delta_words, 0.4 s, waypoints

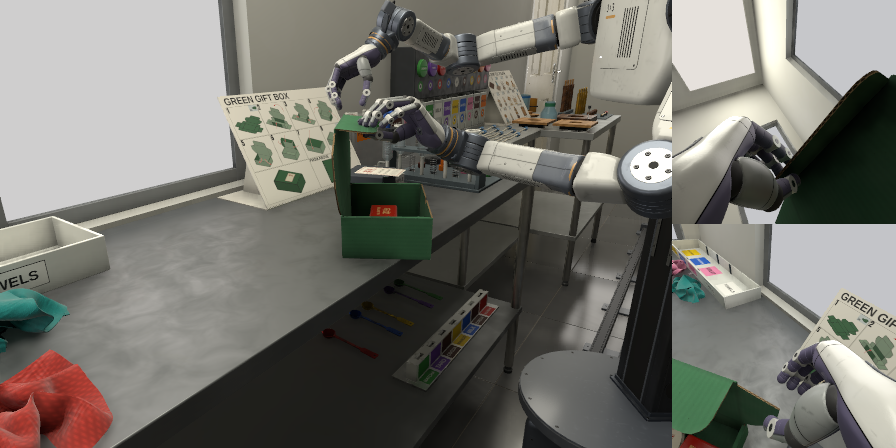R 31 90 1109, -3 88 -47, -100 2 10, 39, tips 15 20 125, 21 74 125, 4 74 125, -13 75 122, -27 77 109. L 59 123 892, -92 20 -34, 22 98 -2, 5, tips 19 -39 124, 23 -60 128, 4 -57 126, -12 -56 120, -28 -52 109. Base. Camera 348, -1 33 94, 100 2 0

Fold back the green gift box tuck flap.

R up 1 open 1t500500499i500500500m500500500r500500500l500499500 L right 6 up 12 tipnear 1 tipright 7 open 40t497518501i498481496m501477499r500481501l500477500 B500500500
